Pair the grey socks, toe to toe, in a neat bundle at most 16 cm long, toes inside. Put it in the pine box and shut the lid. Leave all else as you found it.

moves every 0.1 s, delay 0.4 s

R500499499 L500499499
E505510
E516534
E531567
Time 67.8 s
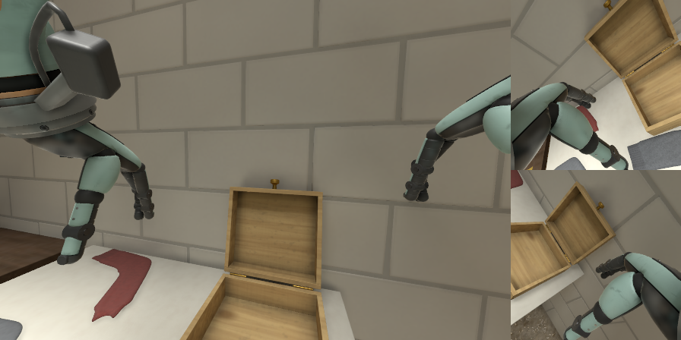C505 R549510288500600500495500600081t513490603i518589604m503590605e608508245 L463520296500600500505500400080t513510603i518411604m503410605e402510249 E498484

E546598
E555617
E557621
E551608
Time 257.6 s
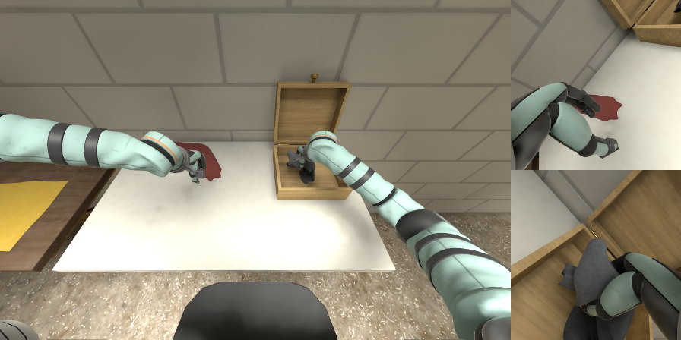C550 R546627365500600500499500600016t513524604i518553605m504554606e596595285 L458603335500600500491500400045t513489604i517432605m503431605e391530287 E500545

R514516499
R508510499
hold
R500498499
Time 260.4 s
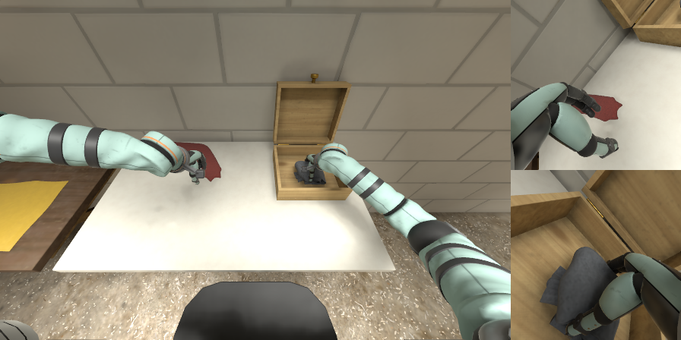C550 R556633366500600500499500600081t513490603i518588604m503587606e600595282 L458603335500600500491500400045t513489604i517432605m503431605e391530287 E500545

R500451508506499504500
R500448512509499505500
R500446514511498506500
R500445515512498507500
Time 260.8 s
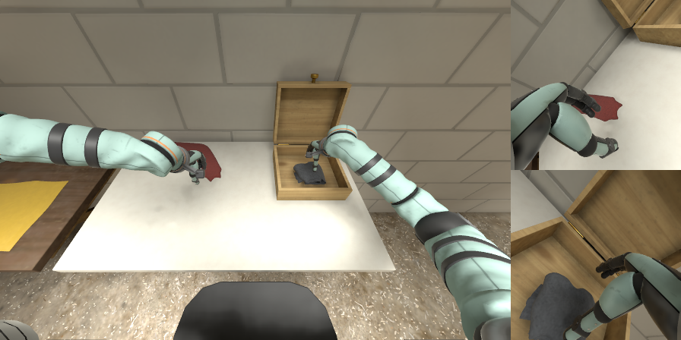C550 R556614367498600504499496600081t513489603i518589604m503590605e603588285 L458603335500600500491500400045t513489604i517432605m503431605e391530287 E500545

R501444516512499508500
R500444517512499508500
R500447518512498507500
R500452519511498506500
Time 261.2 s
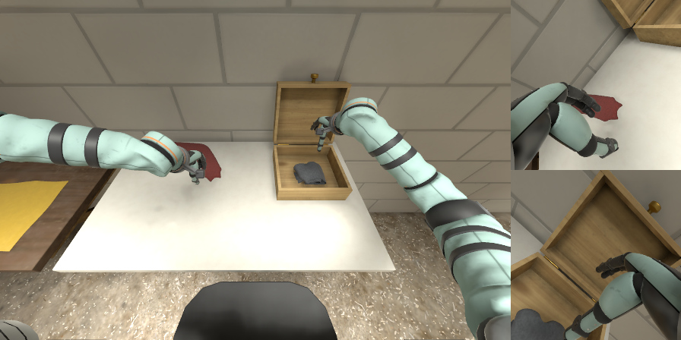C550 R556591374488597519498480598081t513489603i518589604m503590605e605581289 L458603335500600500491500400045t513489604i517432605m503431605e391530287 E500545

R499460521509499505500
R500468524507500503500
R500477528504500502500
R499485531502500501500
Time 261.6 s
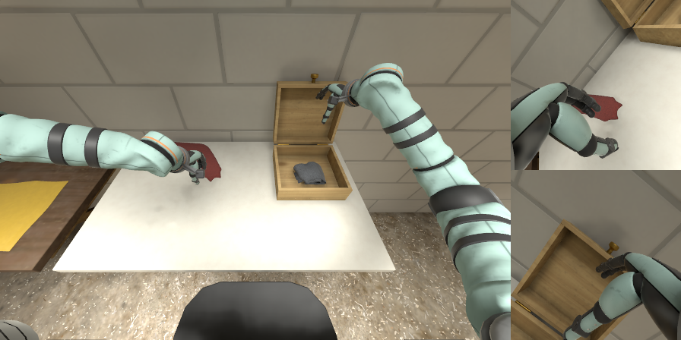C550 R555568383477591535498464593081t513489603i518589604m503590605e603573293 L458603335500600500491500400045t513489604i517432605m503431605e390530287 E500545

R499491532
R500493530501500500500
R500496518
hold
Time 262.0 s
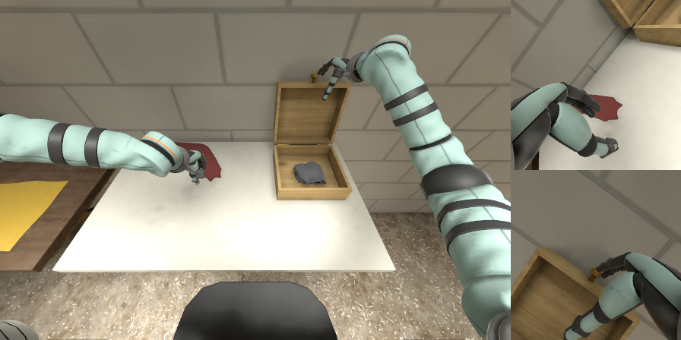C550 R555558396474588540499458591081t513489603i518589604m503590605e596566300 L458603335500600500491500400045t513489604i517432605m503431605e391530287 E500545

hold
hold
hold
hold
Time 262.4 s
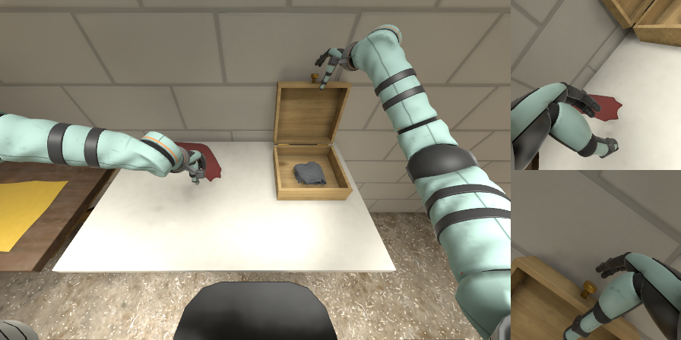C550 R555556405474588540499458591081t513489603i518589604m503590605e590562304 L458603335500600500491500400045t513489604i517432605m503431605e391530286 E500545

hold
R500498499
hold
hold
hold
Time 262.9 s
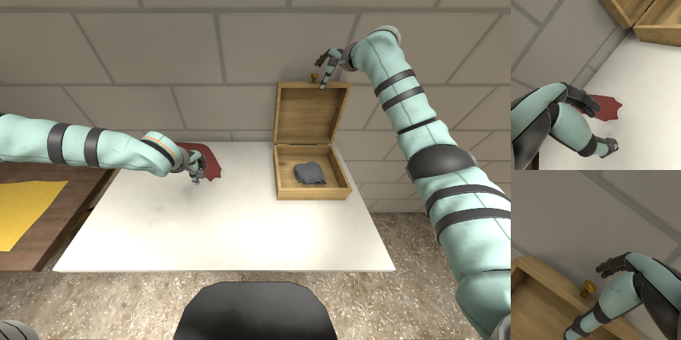C550 R555557405474588541499458591081t513489603i518589604m503590605e590562304 L458603335500600500491500400045t513489604i517432605m503431605e391530287 E500545

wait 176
R500502510t500502501m500499500
R501506520t500508501i500495501m500493500
R501509521t500512501i500490501m500489500
R501511518t500507500m500487500
R500513510t500505500i500493500m500494500
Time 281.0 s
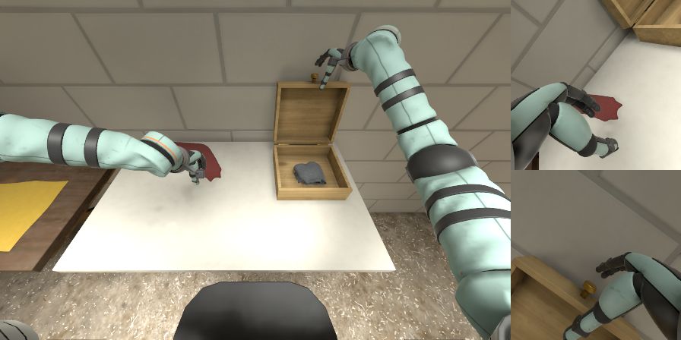C550 R555557406474588541499458591081t513489603i518589604m503590605e588561305 L458603335500600500491500400045t513489604i517432605m503431605e391530287 E500545

R500515501i500498500m500499500
R501512491t500510501i500493501m500498500
R501505481t500503500i500497500
R501498467t500506500i499493500
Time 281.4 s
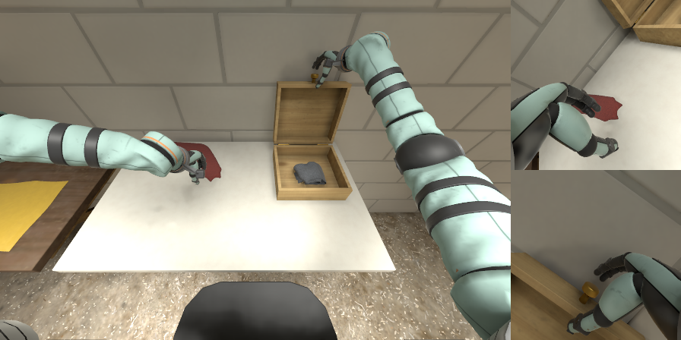C550 R556562415474588540499458591067t513499604i518580605m503578605e581558307 L458603335500600500491500400045t513489604i517432605m503431605e391530286 E500545

R501493456t500498499i499497500
R501494451
R501496451i499498501
R501499451
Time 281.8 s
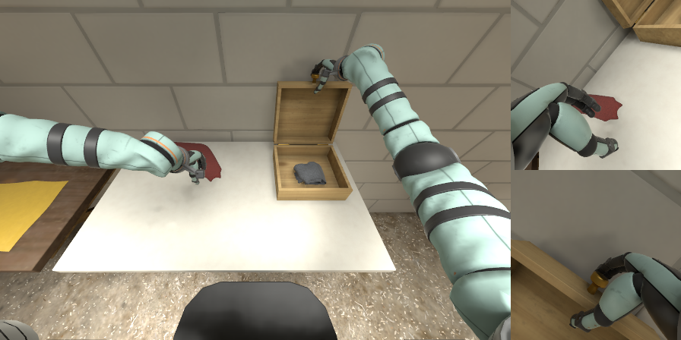C550 R555566410474587541499457590060t513505605i519579605m503576605e589566303 L458603335500600500491500400045t513489604i517432605m503431605e391530286 E500545

R500502452
R500505456502500500500i500498500
R500507460506500501500
R500510466512499501500t500500501i501500500
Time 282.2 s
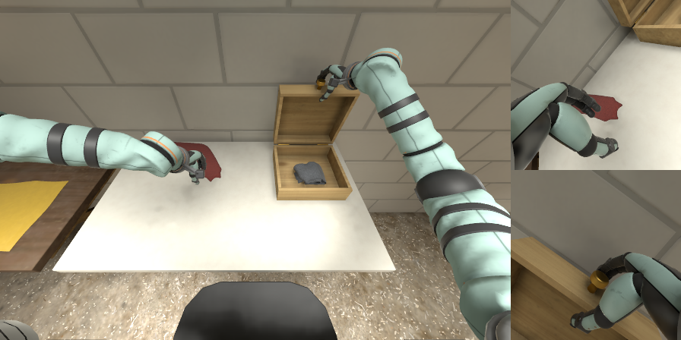C550 R556564389474587542500457590060t513503604i518576605m503576605e602574294 L458603335500600500491500400045t513489604i517432605m503431605e390530287 E500545

R500512471516499500500
R499514472518500500500
R499516470518500500500i500501500
R499521467518500500500t500501500
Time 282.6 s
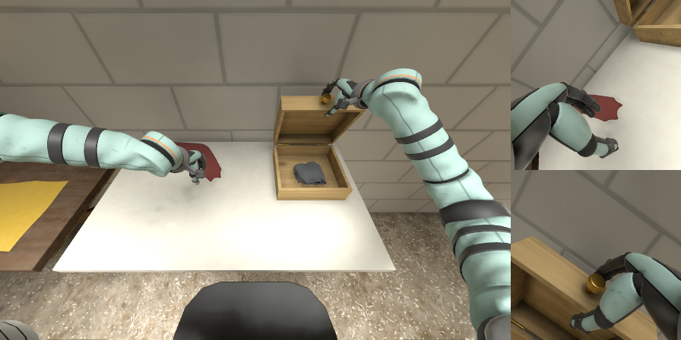C550 R556567372474584548500450587059t513503604i517574605m503576605e611583281 L458603335500600500491500400045t513489604i517432605m503431605e391530287 E500545

R500526466519500500500
R500530466519500500500
R499533468517500500500
R499536473511500500500t500502500
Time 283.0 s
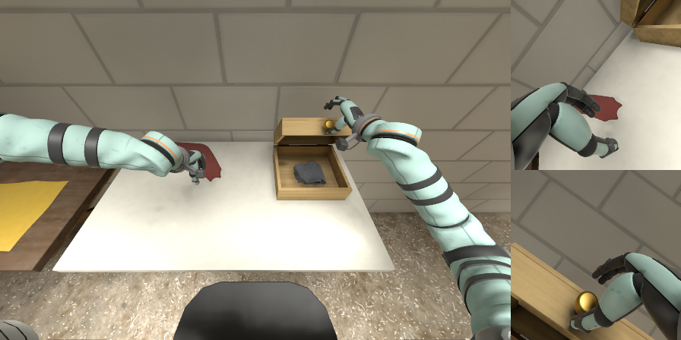C550 R556574360474568569500429570061t513502605i518575606m503576605e611600263 L458603335500600500491500400045t513489604i517432605m503431605e390530287 E500545

R499537478506500500500
R500535484t500503500
R500532488
R500529490t500504500
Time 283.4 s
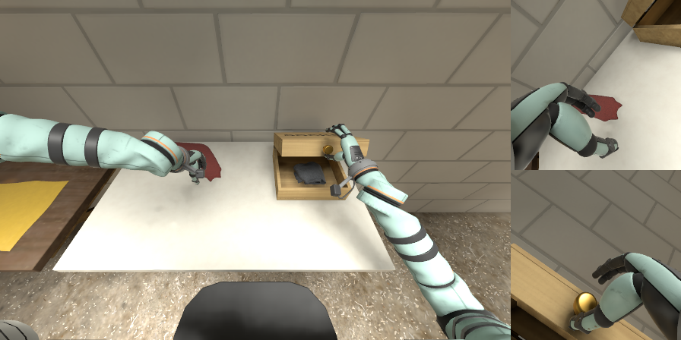C549 R556587346474548584500413550062t513501605i518576606m503576605e600617237 L457603335500600500491500400045t513489604i517432605m503431605e390530287 E500545

R500526492
R500522494
R500518496
R500516497
